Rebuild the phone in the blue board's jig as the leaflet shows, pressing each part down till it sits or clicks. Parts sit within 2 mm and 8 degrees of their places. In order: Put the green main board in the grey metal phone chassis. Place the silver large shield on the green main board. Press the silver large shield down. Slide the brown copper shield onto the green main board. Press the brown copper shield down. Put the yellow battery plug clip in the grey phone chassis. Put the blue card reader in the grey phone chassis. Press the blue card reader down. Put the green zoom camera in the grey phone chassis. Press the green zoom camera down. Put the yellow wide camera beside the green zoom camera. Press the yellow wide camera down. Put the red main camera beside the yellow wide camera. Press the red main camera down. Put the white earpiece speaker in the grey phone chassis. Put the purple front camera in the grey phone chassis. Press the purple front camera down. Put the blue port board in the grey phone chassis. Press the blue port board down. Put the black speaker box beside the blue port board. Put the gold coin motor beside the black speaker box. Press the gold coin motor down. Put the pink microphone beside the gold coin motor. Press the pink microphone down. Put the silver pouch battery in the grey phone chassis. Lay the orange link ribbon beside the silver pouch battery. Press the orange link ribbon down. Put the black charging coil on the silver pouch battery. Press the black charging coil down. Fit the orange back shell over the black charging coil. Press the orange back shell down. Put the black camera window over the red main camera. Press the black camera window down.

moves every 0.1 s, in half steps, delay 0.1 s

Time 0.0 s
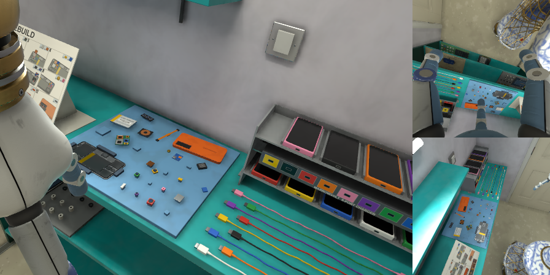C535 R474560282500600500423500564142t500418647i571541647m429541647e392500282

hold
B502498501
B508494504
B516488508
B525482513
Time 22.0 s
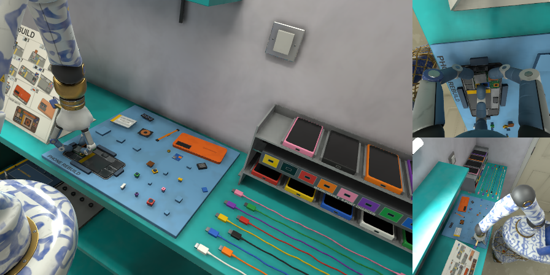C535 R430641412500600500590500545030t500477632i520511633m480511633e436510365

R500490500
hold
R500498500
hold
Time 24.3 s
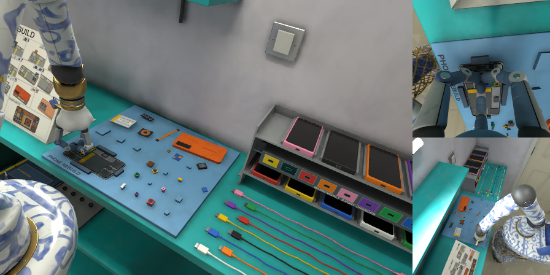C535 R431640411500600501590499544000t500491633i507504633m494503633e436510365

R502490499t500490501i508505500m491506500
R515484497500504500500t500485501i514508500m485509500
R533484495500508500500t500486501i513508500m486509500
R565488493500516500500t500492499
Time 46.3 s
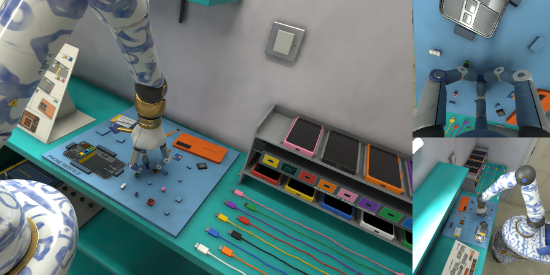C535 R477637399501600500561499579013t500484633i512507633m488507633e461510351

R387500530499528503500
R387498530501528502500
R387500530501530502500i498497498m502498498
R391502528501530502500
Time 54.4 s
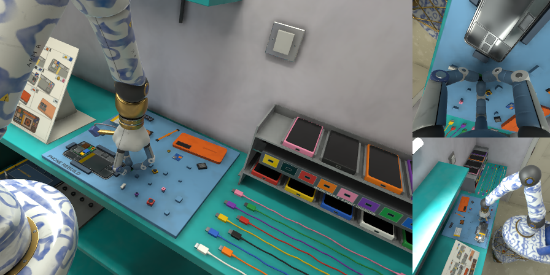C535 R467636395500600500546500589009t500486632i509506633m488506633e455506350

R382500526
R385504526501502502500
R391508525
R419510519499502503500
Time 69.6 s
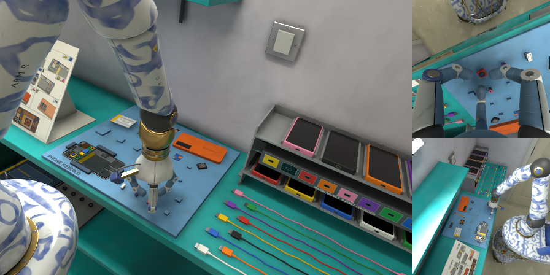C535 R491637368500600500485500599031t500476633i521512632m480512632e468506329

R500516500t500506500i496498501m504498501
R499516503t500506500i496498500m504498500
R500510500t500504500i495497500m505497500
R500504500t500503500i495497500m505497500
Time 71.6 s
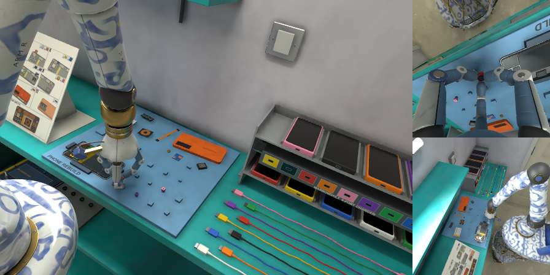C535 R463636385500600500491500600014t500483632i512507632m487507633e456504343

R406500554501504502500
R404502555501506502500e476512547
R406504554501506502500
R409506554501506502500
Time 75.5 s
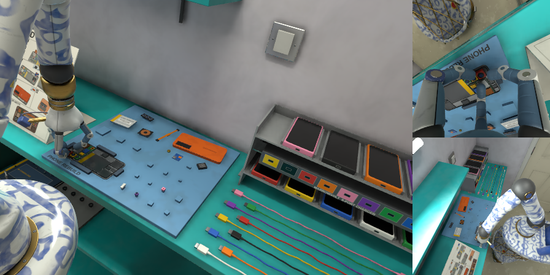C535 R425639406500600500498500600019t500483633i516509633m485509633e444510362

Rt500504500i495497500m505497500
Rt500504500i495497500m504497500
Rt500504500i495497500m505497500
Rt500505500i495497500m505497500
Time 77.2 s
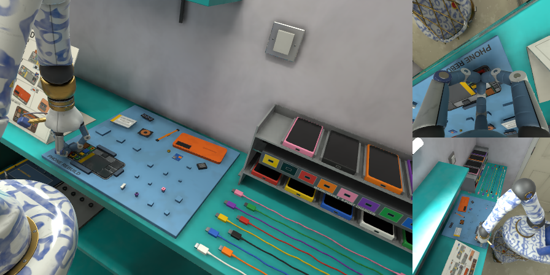C535 R427638405500600500498500600010t500485632i511506632m489507632e444508360

R578490455500494500500
R593492445500492500500
R596494443499492498500
R597496444499492498500
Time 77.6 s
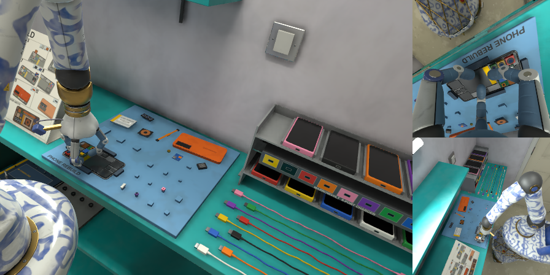C535 R444636396500600501493499600027t500478633i519511632m481511632e451505349

R596498443499492498500
R595502444500492500500e541500453
R588504448500492500500
R567506460
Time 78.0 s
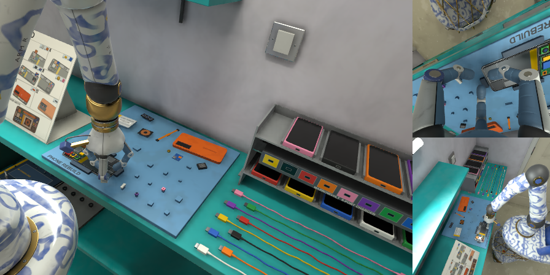C535 R464636384499600501487499599027t500478633i519511632m481511632e459504339

R541508475499498498500
R519504489
hold
hold
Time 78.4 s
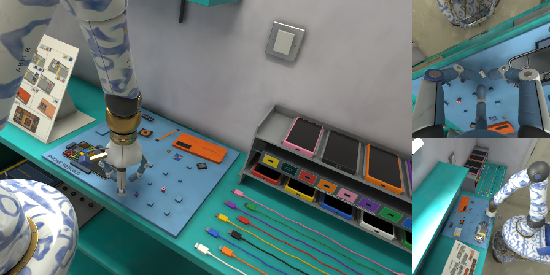C535 R471637379500600501485499599027t500478633i519511632m481511632e461505337

hold
R500508500t500506500i496498500m504498500
R500516500
R498516501i496498500m504498500
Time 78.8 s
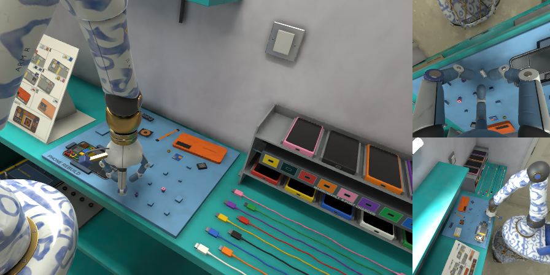C535 R471638379500600500485500599023t500481633i517510632m483510632e462505339

R498510501t500504500i496498500m504498500
R500504500t500504500i496498500m504498500
Rt500504500i496498500m504498500
Rt500504500i496498500m504497500
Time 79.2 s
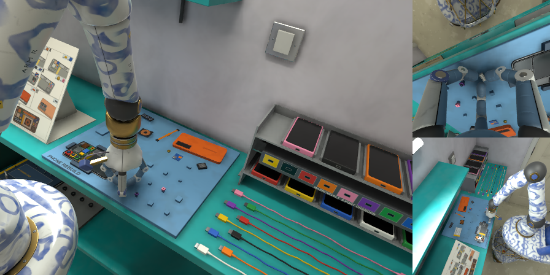C535 R471640379500600500485500599012t500487633i513507632m487508632e463506340

R500500500t500505500i496497500m504497500
Rt500505500i496497500m504497500
R500498500t500501498i498499499m502499498
R500492500t500502497i498498498m503498497
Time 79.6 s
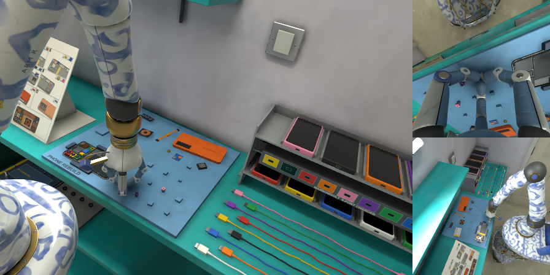C535 R471640379500600500486500599007t500489634i510506633m489506634e463506340

R498484501i498498497
R488482508
R473486521500502500500
R449490542500504500500
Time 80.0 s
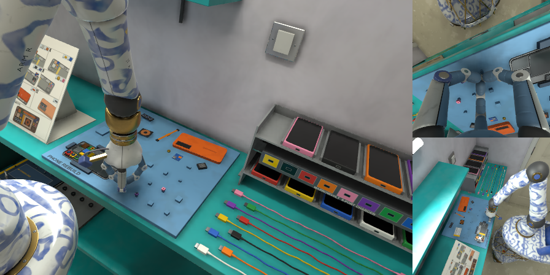C535 R470637380500600500486500599005t500491632i511505632m490504632e460505339

R425492557500506500500
R412496566500508500500
R409498569500508500500
R408500571501508502500
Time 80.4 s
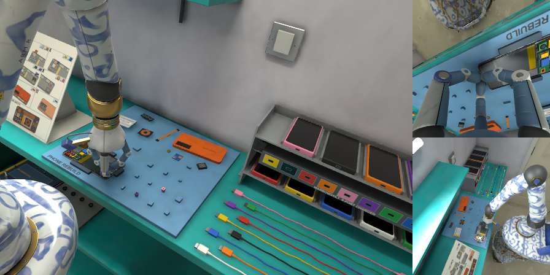C535 R454636392501600500491500600005t500491632i511505632m490504632e453505349

R408502571501508502500
R409504569501508502500e476524557
R415506564501506502500
R437508550501504502500
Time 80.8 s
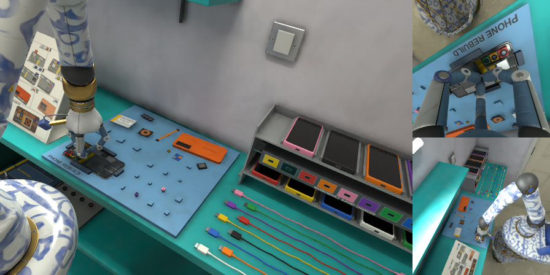C535 R435636407500600500496500600005t500491632i511505632m490504632e448510361

R461508531
R483504514500502500500
hold
hold
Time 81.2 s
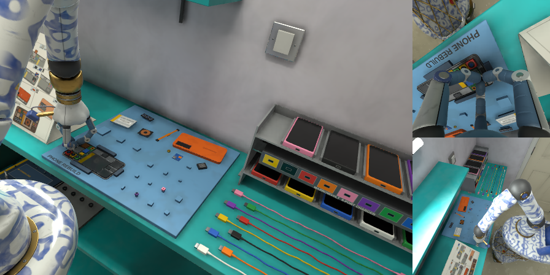C535 R427638413500600499498501600005t500491632i511505632m490504632e445512365

hold
hold
R497502499501524502500i497500499
R495502496501550502500
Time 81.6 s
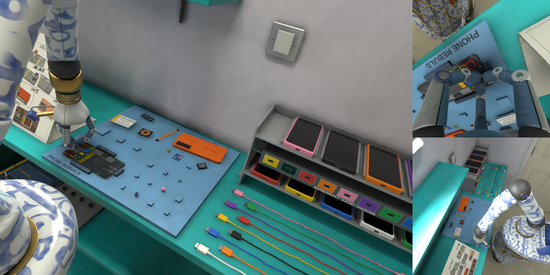C535 R427638413500600500500500600005t500491632i511505632m490504632e445512365

R492502496500562500500
R493504497500558500500
R496506498500536500500
R499506498500514500500
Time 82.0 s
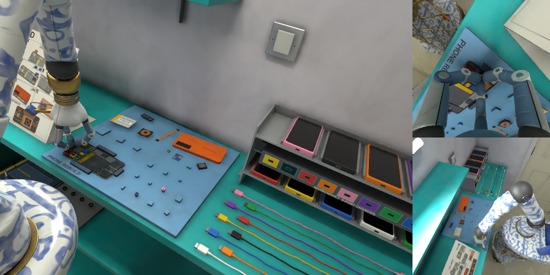C535 R426639412500600500539500592005t500491632i510506633m490504632e441511365

R500506500
R500506500
R500504500
hold
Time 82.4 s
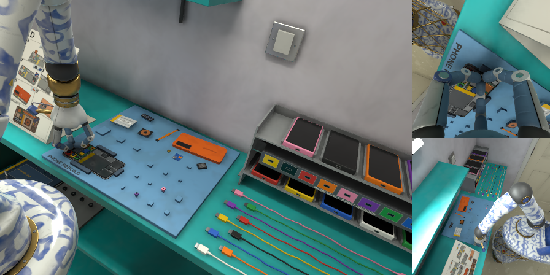C535 R426640412500600500542500591005t500491632i510506633m490504632e441512366

hold
R502500499500482500500
R502500499500468500500
R502500499500474500500
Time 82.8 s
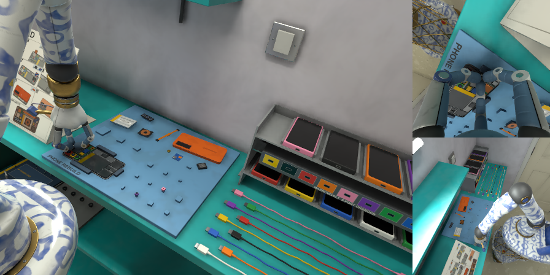C535 R426640412500600500535500594005t500491632i510506633m490504632e442512366

hold
hold
hold
Rt500499500i498499498m502501499
Rt500498500i500500499m500501499
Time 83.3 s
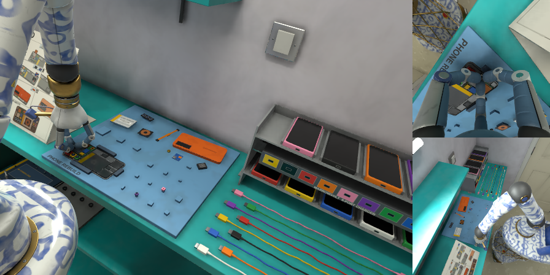C535 R426640412500600500527500596005t500491632i510506633m490504632e442512366

Rt500496501i501501500m499502500
Rt500496501i502501500m498502500
Ri502501501m498502501
hold
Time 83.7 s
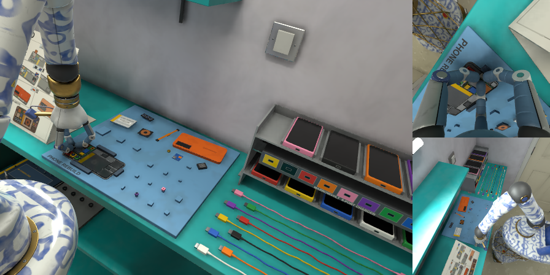C535 R426640412500600500527500596010t500487632i511506632m489506632e442512366

R500498500
R500494500
R500492500
hold
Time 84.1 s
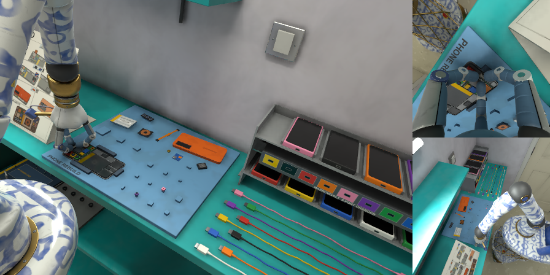C535 R426640412500600500527500596012t500486632i512507633m488507633e442512365

hold
hold
R501502504t500505500i495498500m504498500
R503504508
R502506506t500505500i495497500m504498500
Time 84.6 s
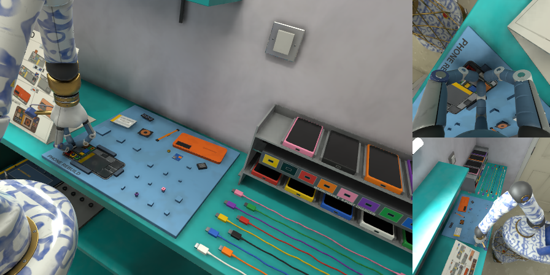C535 R426640413500600500527500596008t500488633i511506633m489506633e442512366

R501506502t500505500i495497500m505497500
R500506500t500505500i495497500
R500506500m505497500
R500506500t500502498i496498497m503498498
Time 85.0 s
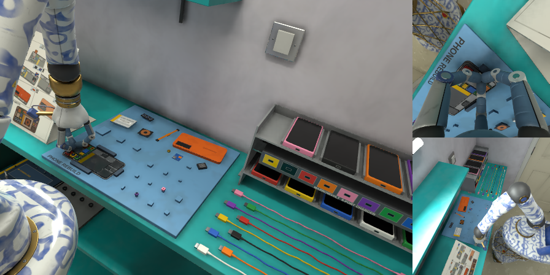C535 R427640413500600500527500596000t500493633i506504634m493504633e442512367

Rt500503498i495497497m504498498
R500498500
R502488499m504498498
hold
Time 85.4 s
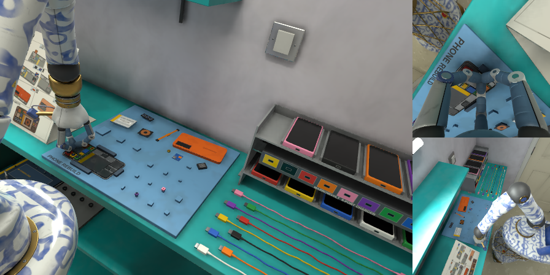C535 R427640413500600500527500596000t500493633i506504634m493504633e442512366

hold
hold
R511494491500498500500
R527490479500494500500t500500498i499499497m501500498
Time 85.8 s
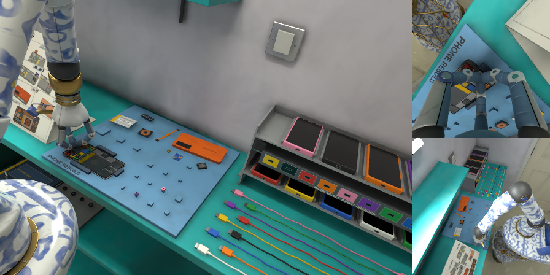C535 R427639413500600500527500596000t500493633i506504634m493504633e443511365

R554490462500490500500t500493499i506503498m495503499
R575490447500488500500t500489500i510505499m491505500
R587492436500486500500t500490501i509505500
R592494433500484500500t500494500e541482443
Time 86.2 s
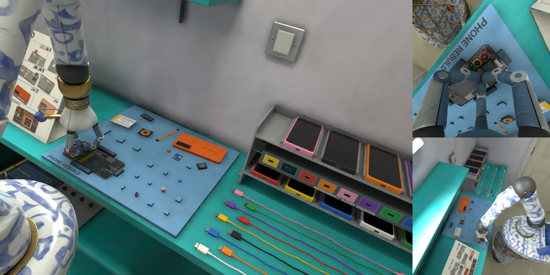C535 R439637404500600500520500598012t500485633i512507632m488507632e449507356

R594496432499484498500i503502500m497502500e541486443
R595496434499484498500
R592498433499484498500
R592498433499486498500
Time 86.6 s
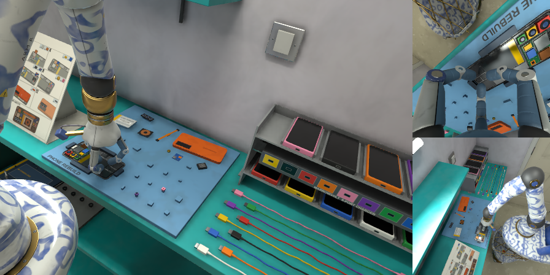C535 R459636390500600501508499600021t500481632i516509633m484509633e457505344

R591502434499486498500
R584504439499486498500
R565506454499488498500
R542506472
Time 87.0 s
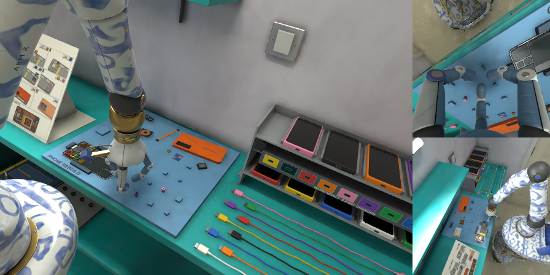C535 R477637377500600501498499600022t500481632i516509633m484509633e463505335

R518504488
R505500497500498500500
hold
hold
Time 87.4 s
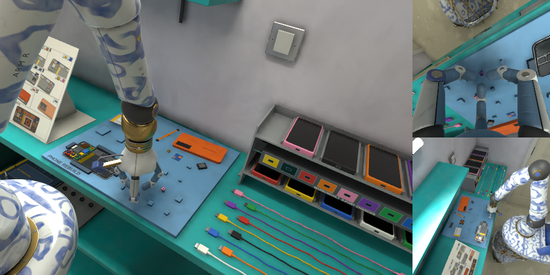C535 R481637374500600501496499600022t500481632i516509633m484509633e464505334

R500508500499502498500t500503500i498499500m502499500
R500514500t500506500i496498500m504497500
R500514500
R500510500t500504500i496498500m504497500
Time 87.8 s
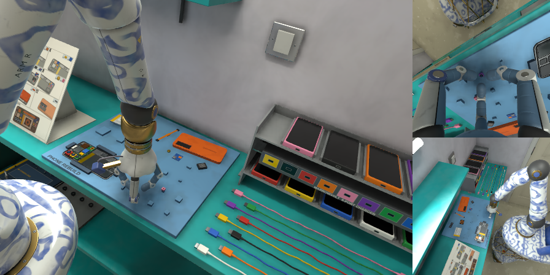C535 R481639374500600500496500600016t500485633i514508633m486508633e465506336

Rt500504500i496497500m505498500
R500502500t500504500i496497500m505498500
R500500500t500504500i496497500m505498500
Rt500504500i495498500m505497500
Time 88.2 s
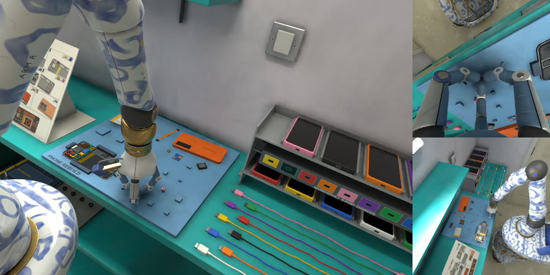C535 R481640374500600500496500600005t500490632i510505633m491506633e466507337

Rt500500499i498499499m502499499
R500500500t500501498i497499497m503498497
R500492500
R498484501
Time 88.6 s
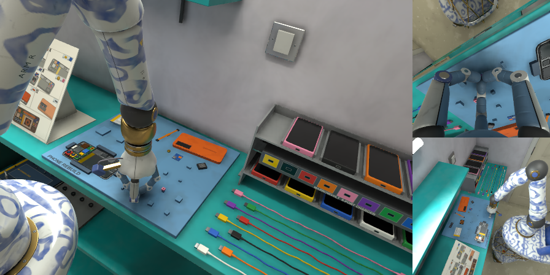C535 R481640374500600500496500600004t500490633i509505633m492505633e465506336

R488482508t500502499m502499498
R476488521
R451492542
R428494561
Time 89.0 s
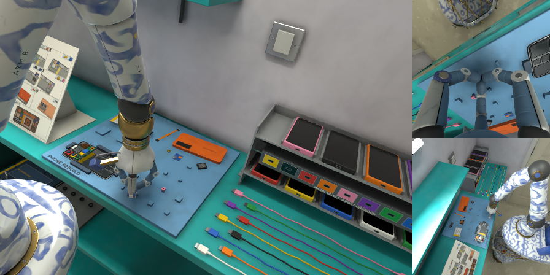C535 R477637377501600500496500600004t500490632i509505632m492505633e461505338

R414494570501502502500
R412496573
R412498573e481512551
R410500575e481516554
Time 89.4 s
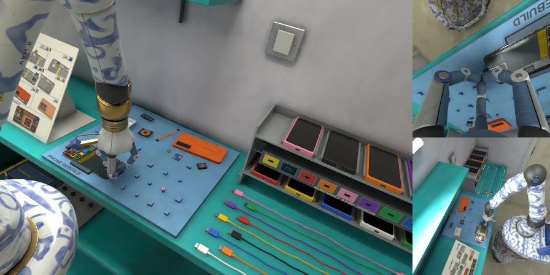C535 R459636392500600500497500600004t500490632i509505632m492505633e456506348

R412502574e477518556
R412504574500502500500i498498498m502498498e474522558
R413506571
R419506566
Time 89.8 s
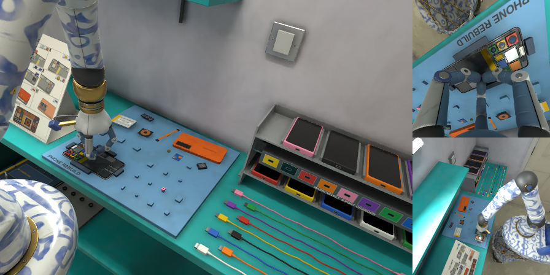C535 R441637408501600499498501600004t500490632i509505632m492505633e450510360

R438506551
R462508533
R484504516
hold
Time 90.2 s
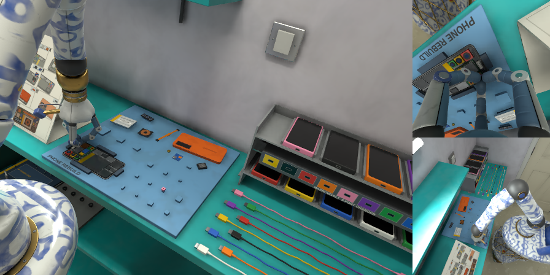C535 R429638417501600499498501600004t500490633i509505632m492505633e447514367

hold
hold
hold
R499506498
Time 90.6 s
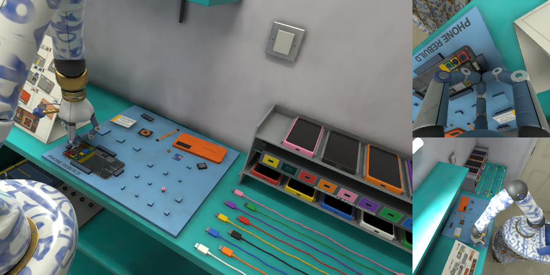C535 R429638418500600500498500600004t500490633i509505632m492505633e447514367

R499512498
R500512500
R500506500
R500502500
